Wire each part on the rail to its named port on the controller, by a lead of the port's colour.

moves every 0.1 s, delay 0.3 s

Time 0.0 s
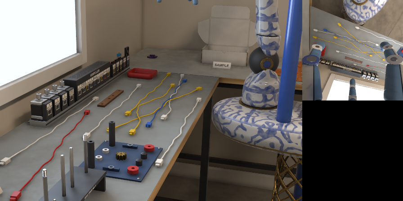C518 R529537668500600500454500411142t500418647i571541647m429541647e603508660

hold
R500496500t500506500i495497500m505497500
R500491500t500512500i490494500m510494500
R500490500t500511500i490494500m510494500
Rt500509499i491495499m509495499
Rt500506500i491495500m509495500
Rt500505500i490495500m510495500
Rt500506500i490494500m510494500
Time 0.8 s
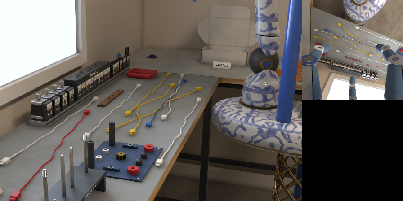C518 R529534668500600500454500411124t500430647i561535647m439535647e601508660

Rt500507500i490494500m510494500
R500498500t500508500i490494500m510494500
R500492500t500508500i490494500m510494500e500493500
R500485500t500508500i490494500m510494500e501484500
R500478500t500508500i490494500m510494500e500478500
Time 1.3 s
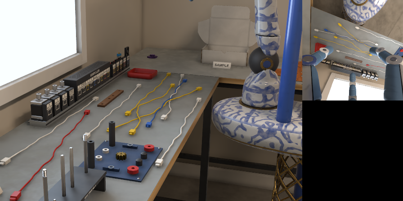C518 R529534668500600500454500411096t500440647i546527647m454527647e601508660

R500474500t500509500i489494500m511494500e498478500
R500474500t500510500i489494500m511494500e498478500
R500476500t500512500i489494500m511494500e499479500
R500477500t500512500i489494500m511494500e500479500
R500479500t500512500i495497500m505497500e500478500
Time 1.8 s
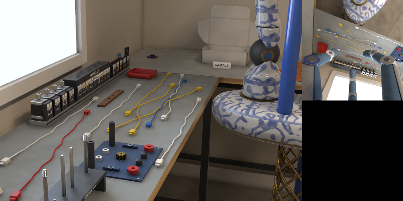C518 R529523668500600500454500411060t500454647i530517647m470517647e600499660

R500479500t500513500i495497500m505497500e501478500
R500478501t500513500e501478500
R500478500t500505498i491495497m509495497e501478500
R500479500t500516492i477487487m523487487e501478500
R500482500t500501499i499499499m501499499e502478500
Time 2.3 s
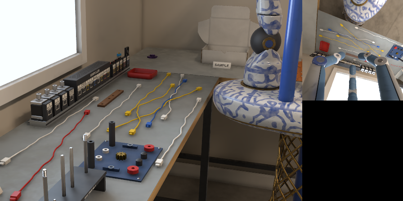C518 R529511668500600500454500411032t500474647i520512647m480512647e600487660

R500488500t500510497i492495495m508495495e504482500
Rt500494505i511507506m489507506
Rt500497503
hold
hold
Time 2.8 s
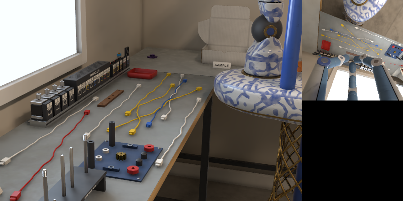C518 R529504668500600500454500411008t500484643i509505642m491505642e601478660

hold
B500502501
B499506502
B499512503
R500499499 B498517505
B497523507
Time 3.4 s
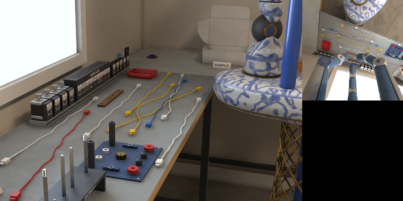C518 R529504668500600500454500411025t500479647i518510647m482510647e601478660

B497528508
B496533509
B496537511
B495540512
B495543513
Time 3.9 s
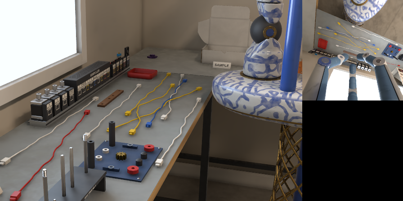C518 R525504657500600500456500410025t500479647i518510647m482510647e597478650

B494545513
B494548514
B494549514
B494550515
B494550515
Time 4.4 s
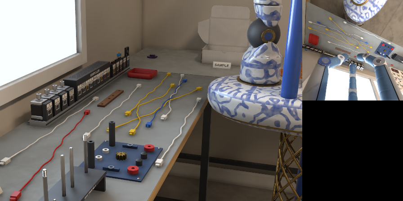C518 R518504633500600500460500408025t500479647i518510647m482510647e590478629

B494549515
B494547514
B495546513
B495543512
B495539512
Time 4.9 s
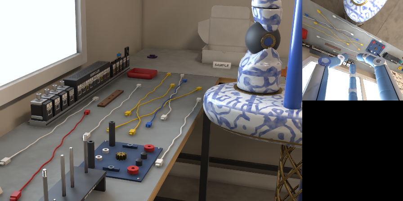C518 R510504602500600501465501406025t500479647i518510647m482510647e583478603

B496535511
B497531509
B497526507
B497522506
B498516505
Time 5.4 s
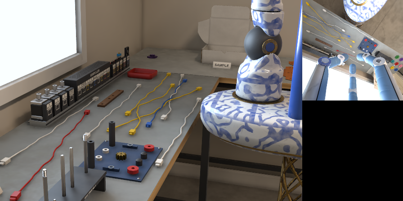C518 R505504575500600501469501405025t500479647i518510647m482510647e577478577

B499510503
B500504502
hold
hold
R500500500
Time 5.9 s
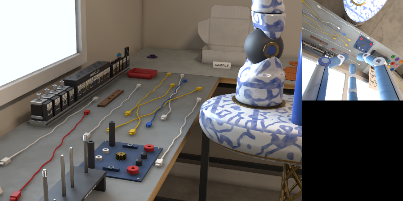C518 R503504564500600501471501404025t500479647i518510647m482510647e576478570

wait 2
R499500500
R496503502501502500500
R490507504502506500500
R481513508503510500500
R473520513503514500500
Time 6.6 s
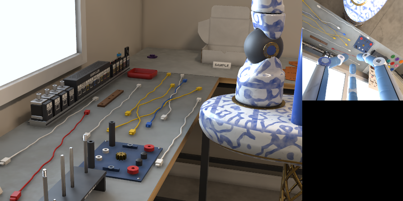C518 R503504565500600500471500404025t500479647i518510647m482510647e576478570

R466528519504518500500
R460535526505521501500e471506504
R455542534506525501500e466508509
R453550543505528502500e463511515
R454558550504530503500e462514521
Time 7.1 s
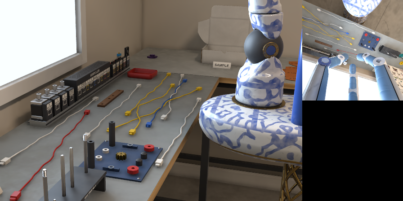C518 R493512570501600505452505412025t500479647i518510647m482510647e568479569

R456565559503533503500e462518530
R461572567502535504500e463521539
R467578574500537506500e469526549
R475581576497538508500e477530557
R484583577495540510500e486534564
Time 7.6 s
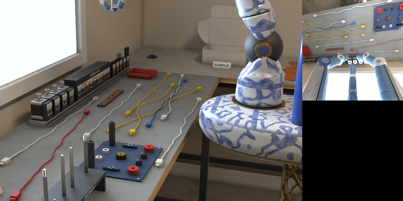C518 R468544597505599512412510453025t500479647i518511647m482511647e544488583

R491583577492542511500e498537569
R498578574489543513500e510541572
R504572571487545515500e523543572
R509563567485547517500e536545569
R511550562483547519500e547546563
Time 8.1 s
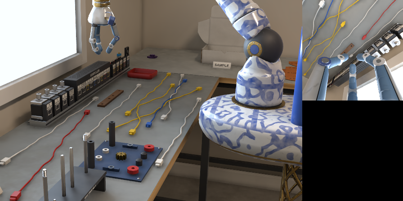C518 R459582632499600504401498514025t500479647i518511647m482511647e537503609

R514539561481548521500e556548556
R516526561480547522500e561548546
R520514563479546523500e565548537
R524503564480544523500e566546527
R528495563481541523500e564543518
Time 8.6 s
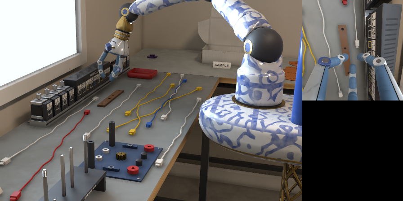C518 R463612665466594490446490584025t500479647i518511647m482511647e555527642

R531490561483537523500e560538509
R534486558485534522500e553535504
R536485552487530520500e548531499
R534485544490524517500e540528496
R530487535492519514500e530522496
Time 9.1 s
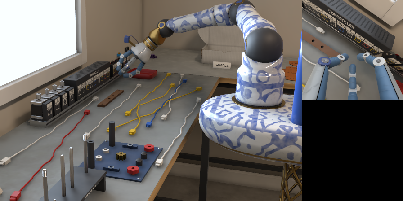C518 R475614697428570502518516597025t500479647i518511647m482511647e586549654

R523490525494514511500e522515496
R515494516497509507500e513508497
R507497507499504503500
R502499502
hold
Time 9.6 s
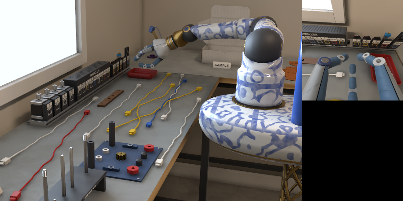C518 R491606719416549524547542578025t500479647i518511647m482511647e605562652

hold
R498503500
R495506501
R491511502
R489514503
R488516504
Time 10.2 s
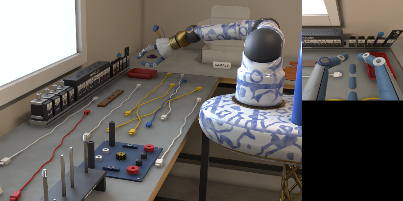C518 R493606721416547526548544576025t500479647i518511647m482511647e606563652

R487517503
R490513502
R494508502
R497503501
hold
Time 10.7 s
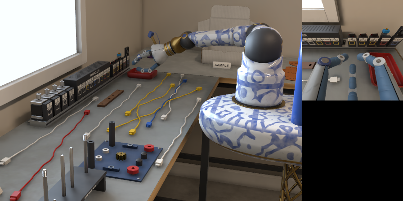C518 R487614722416547526548544576025t500479647i518511647m482511647e599569653

hold
hold
hold
R498500493500500501500
R496500484
R492499470500500500500
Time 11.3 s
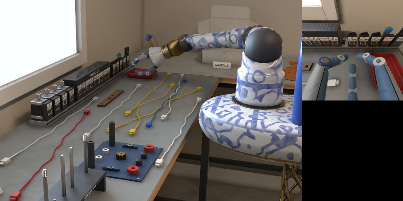C518 R486615723416547526548544576025t500479647i518511647m482511647e598570653

R488499458
R485500450
R485501446
R484501444
R485500445e465444491
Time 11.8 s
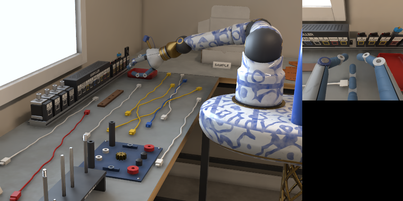C518 R482615712416547526548544576025t500479647i518511647m482511647e600562653

R485499446
R485499447
R484500447
R484500446
R485500446
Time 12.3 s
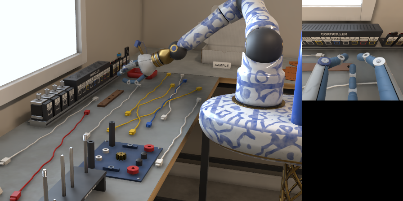C518 R474615683415547526548544576025t500479647i518511647m482511647e587534650

R485500447
R485500448
R486500453
R490500465
R493500476
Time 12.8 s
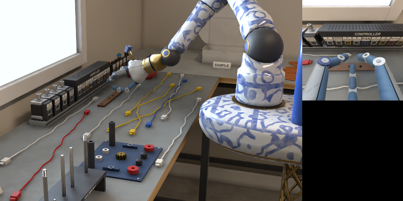C518 R464615653415547526548544576025t500479647i518511647m482511647e564521641

R496500488500500500500
hold
hold
hold
hold
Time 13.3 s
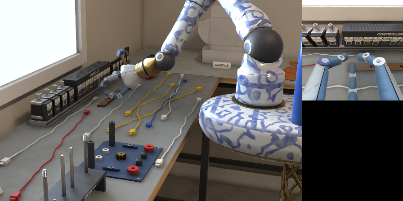C518 R460615639416547526548544576025t500479647i518511647m482511647e557519638

R502499503502502500500
R504498507504504499500e493493493
R507497512507508499500e490491490
R510495517509511499500e488491488
R512495521511513498500
R512494522512514496500
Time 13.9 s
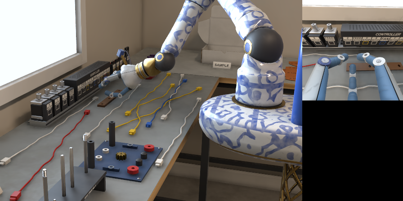C518 R461615641417547529550542576025t500479647i518511647m482511647e556518637

R512495522512515495500
R512496522511515494500
R511496523510515492500
R511497524509515490500
R510498524508515489500
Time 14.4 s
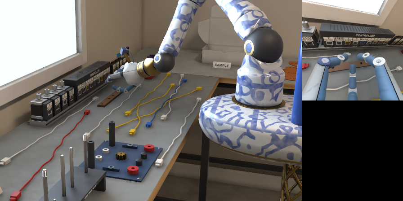C518 R468612653430542557570523568025t500479647i518511647m482511647e547514630

R509499524507515489500
R509498524506515488500
R509499524504515488500
R509500525503515488500
R510502527502515487500
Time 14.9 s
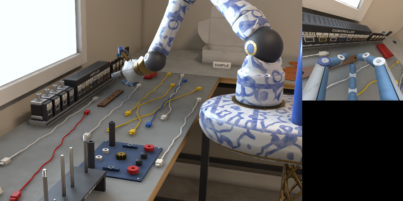C518 R474611666455543578587501549025t500479647i518511647m482511647e540513623

R510505529500514487500
R512509531498514487500e493515507
R512512533496514488500
R513515534494514488500
R510517529494512489500
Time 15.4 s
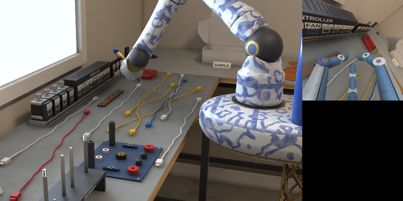C518 R480613678484547587594480528025t500479647i518511647m482511647e535515622

R507517523494511490500
R503514514495508493500
R501509507496505496500
R500504502498503498500
hold
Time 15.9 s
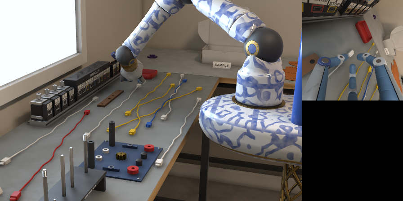C518 R487621694515555582592463509025t500479647i518511647m482511647e532527627

R500500500
hold
hold
R501501504
R503503509
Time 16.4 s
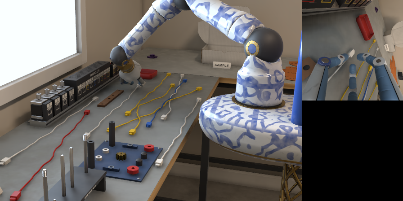C518 R487623696521557579591459505025t500479647i518511647m482511647e530531628

R504506515
R504508516
R503510512500501500500
R502510507
R501509503
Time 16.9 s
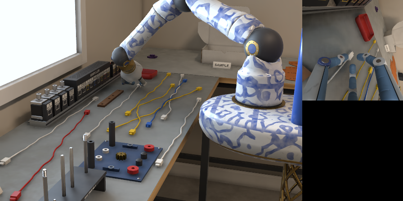C518 R489625700521557579591459505025t500479647i518511647m482511647e531533629

R500506501
R500504501
Rt500498501m499499500
R501503500t500497501
Rt500496502m498498500
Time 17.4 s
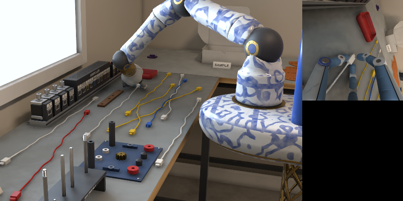C518 R489629703522557579591459504024t500481646i518511647m483512647e530537631

Rt500500502i497498500m501497500
R501504500t500499500i498498499m501498499
R501505500t500503499i493496497m506495497
R501505500t500506497i489494494m510493495
R501505500t500506498i490494495m510493496
hold
R501503500m507492496
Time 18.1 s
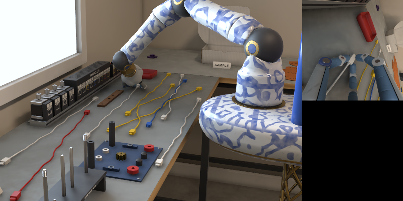C518 R489629703522557579591460504014t500485644i511507644m487509645e530537631

R501500500m506491496
R502496500
R501488500
R500480500t500504499i502501502m503492497
R500477499t500501500i505503503m500494499
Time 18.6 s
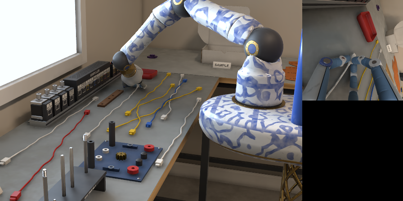C518 R489629703522557579591459504008t500485645i505503641m489510645e530537631

R501480500i506503503m499495499
R501488500
Ri502501501m501497499
hold
hold
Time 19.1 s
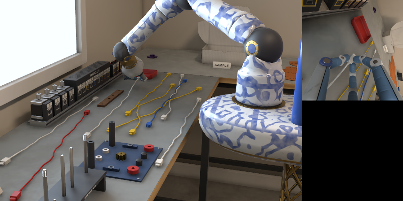C518 R490620703522557579591459504014t500483646i510506644m486508646e532530630

R498497498504497499500t500505498i497499499m505496498
R497495496507493499500
R496493492509488499500t500505498i497498499
R495492490509485499500t500505498m505495497e503487495
R495493491507486499500m505494497
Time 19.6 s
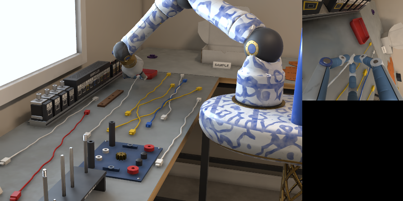C518 R489619702520554581591458505013t500484646i510506644m486508646e532530629

R496495493505489500500t500505498
R496496494504490500500
R496495494504490501500
R497495495504490501500
R497496495503490501500
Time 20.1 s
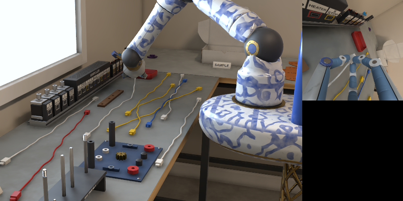C518 R486616698501544590587456520011t500484646i508504643m487509646e533524627

R497496495503490501500
R497496494503490501500
R497497495503490500500
R497497495503490500500
R497496495502490501500
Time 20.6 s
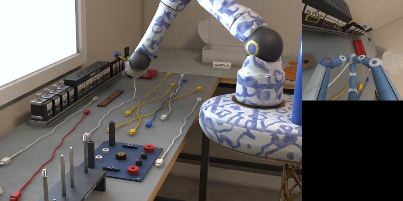C518 R484613696484538591583455533011t500484646i508504643m487509646e535521626

R497496495502489501500
R494496493501486501500
R491496490501482501500
R487496488499480500500t500506497i499500499m505493497
R483498486497480499500t500507497i497499498m507492496
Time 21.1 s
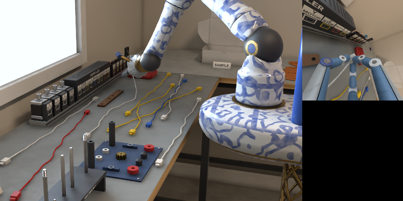C518 R481611693466534588576454546011t500484646i508504643m487509646e538518626

R484500487496484498500t500509496i496498498m508491495
R486500490497487498500t500510496i495497498m510490494
R488500491497489498500t500508496i498499499m508491495
R489501492497489498500t500506497i501500501m506491496
R490502494497490498500t500504498i504502502m503492497
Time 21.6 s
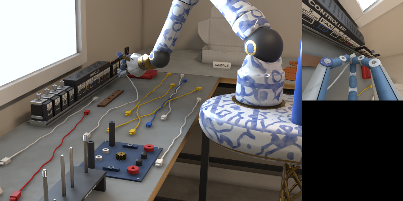C518 R473610686442537572557456569008t500485645i505503642m487509646e544514628

R491503496497490497500t500505498i503502502m504492497
R491503496497490497500t500505498i503502501m503492497
R491503497497490497500
R492505499496489496500m504493497
R494506501496489496500
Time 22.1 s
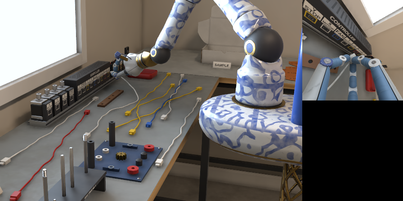C518 R467611682431543559542457580009t500484646i506503643m487509646e547514629

R495506502497490496500i499499500m505493497
R495506502497490496500t501507497i497498499m507492496
R495507502497490495500t501505497i500500501m504493497
R496507502497490495500t501506497i499500500m505493497
R495507502498491495500t501505498i501501501m504493498
